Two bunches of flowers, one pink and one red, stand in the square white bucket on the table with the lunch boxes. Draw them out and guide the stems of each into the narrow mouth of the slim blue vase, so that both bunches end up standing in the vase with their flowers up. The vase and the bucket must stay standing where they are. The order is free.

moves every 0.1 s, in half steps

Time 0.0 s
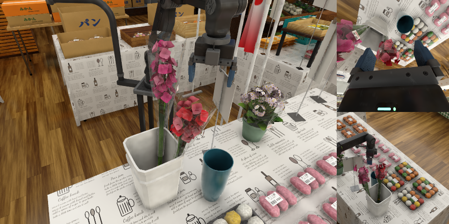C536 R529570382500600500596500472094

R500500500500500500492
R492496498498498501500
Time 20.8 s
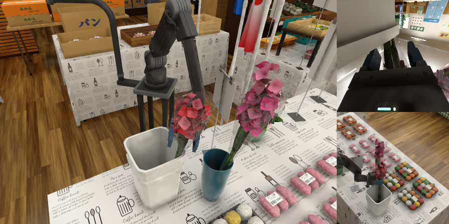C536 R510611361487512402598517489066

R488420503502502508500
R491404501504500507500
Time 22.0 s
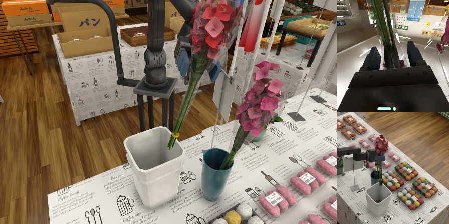C536 R518552360508516402597524511066

R548464510491474485500
R542484515493478485500
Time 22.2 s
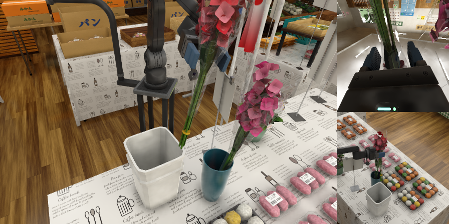C536 R525546361521511403596518522066

R532494518494480487500
R526500519495480489500
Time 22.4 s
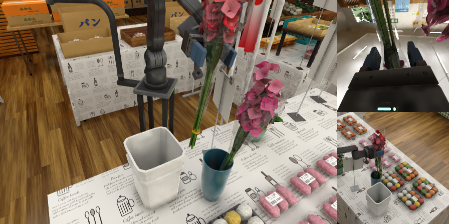C536 R528545363528507404595513529066

R526504519495480489500
R525510522497476488500
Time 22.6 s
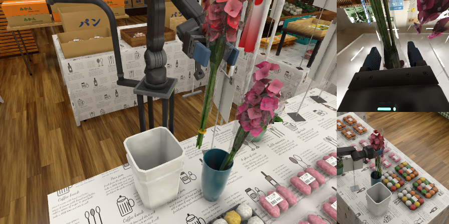C536 R531546365535505406593510535066

R526518524497472488500
R524528525499470487500
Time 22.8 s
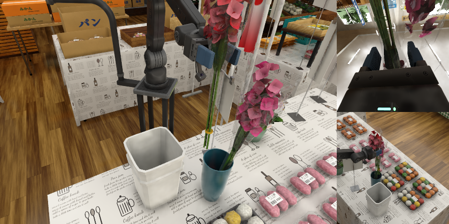C536 R533548368544502410589506544066

R523538523500470488500
R519540516499478491500
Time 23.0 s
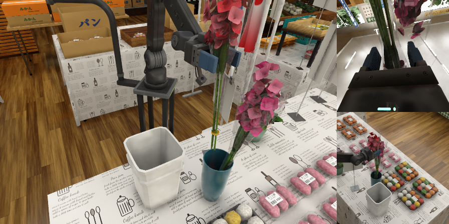C536 R536551370554500416584502554066

R512536509499488494500
R507520503
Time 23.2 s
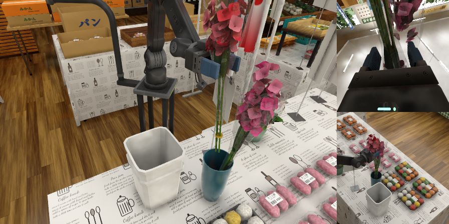C536 R537555372558498418582501558066

hold
R500500500500500500500
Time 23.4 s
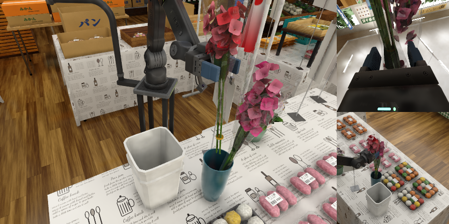C536 R538556372558498419581500558066

hold
hold
R500512500
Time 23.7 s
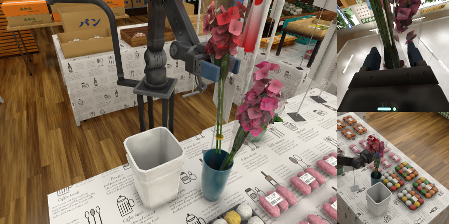C536 R538557372558498419581500558066

R500528500
R502548499
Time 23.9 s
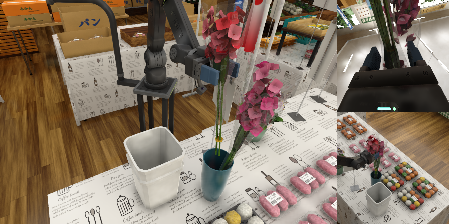C536 R538560372558498419581500558066

R501564497
R499576498
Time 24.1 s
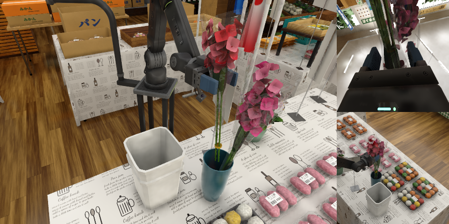C536 R538568371558498419581500558066

R498586497
R499592494
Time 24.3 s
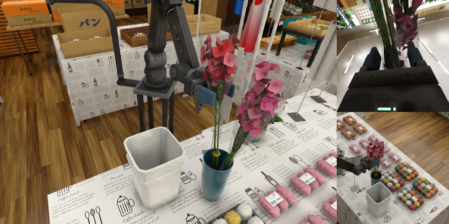C536 R538577371558497419581500558066

R499596494
R497596495
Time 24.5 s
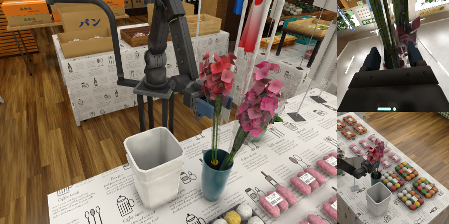C536 R537587370558497419581500558066

R497596495
R499592494
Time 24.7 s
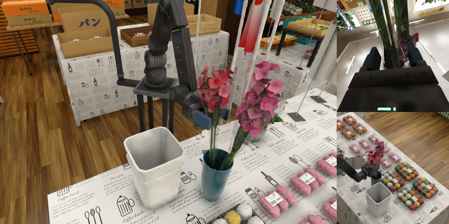C536 R537597370558498419581501558066

R499582494502500499500
R498564497
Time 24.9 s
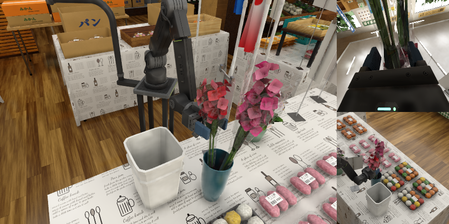C536 R537605369558498419581500558066

R499548498
R500534500
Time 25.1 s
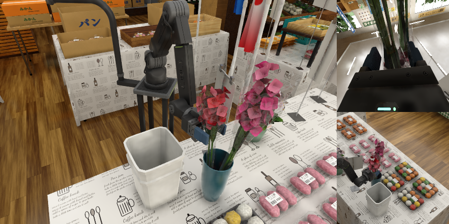C536 R537610369558498419581500558066

R500526500
R500514500500500500506
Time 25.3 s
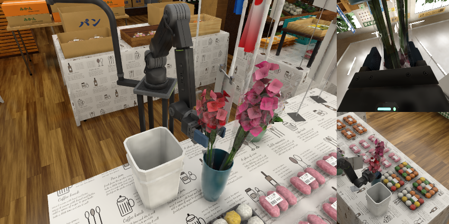C536 R537612369558498419581500558066

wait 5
R500500500500500500521
hold
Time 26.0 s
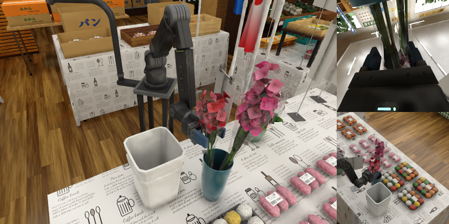C536 R537613369558498419581500558065

hold
hold
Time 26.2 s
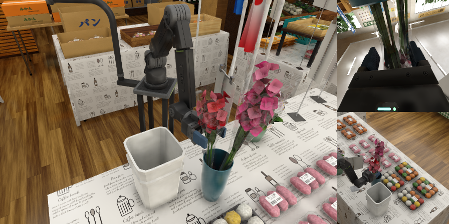C536 R537613369558498419581500558077

hold
hold
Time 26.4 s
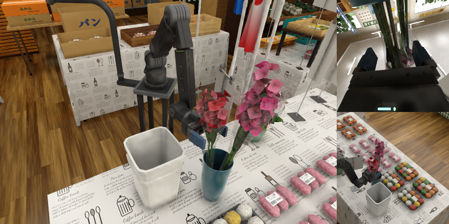C536 R537612369558498419581500558087

R497500507
R490500515
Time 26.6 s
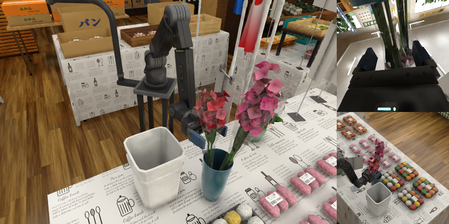C536 R536612370558498419581500558087

R482502528500504500500
R474506542501512497500
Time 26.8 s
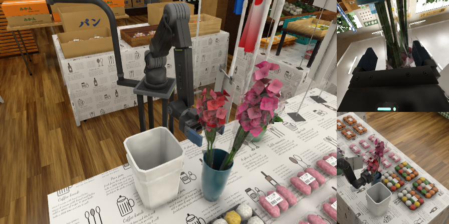C536 R534613373556498417583500556087

R480504559501520497500
R492502575499526498500
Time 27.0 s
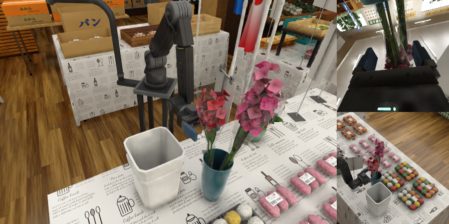C536 R532613380549497413587499549087

R492500580500528500500
R480500575500526500500
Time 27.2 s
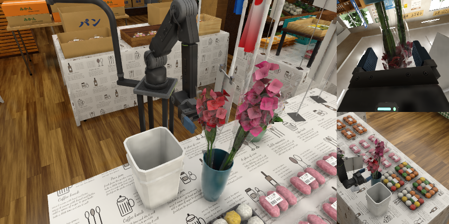C536 R531613388540498409591499540087

R476500561499522503500
R481500542499514503500
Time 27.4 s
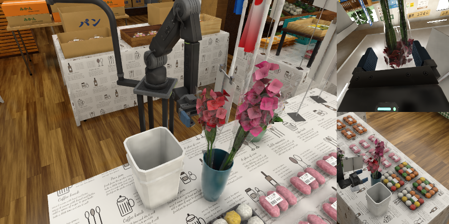C536 R528613394534498406594500534087

R488500523498508501500
R495500510500504500500
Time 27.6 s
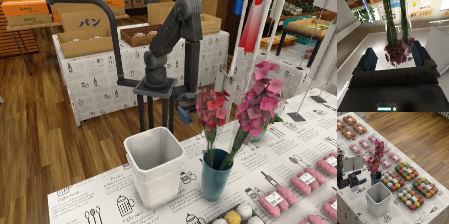C536 R527613396532497405595500532087

R499500503
hold
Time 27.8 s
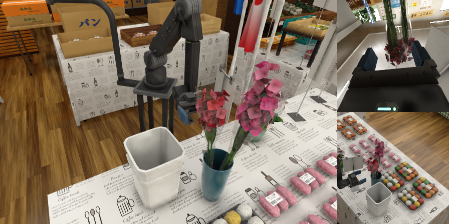C536 R527613396531498405595500531087

hold
hold
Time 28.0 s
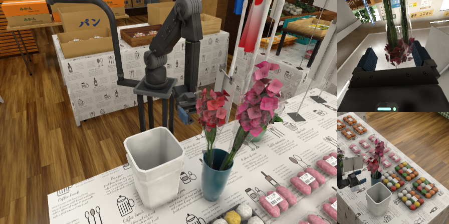C536 R527613396531498405595500531087

hold
hold
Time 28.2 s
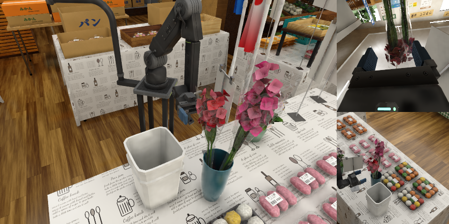C536 R527613396531498405595500531087

hold
hold
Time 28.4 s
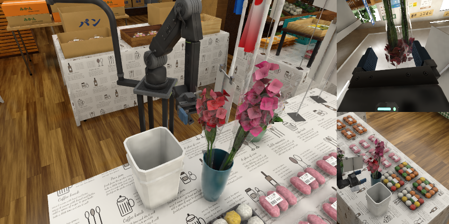C536 R527613396531498405595500531087

done
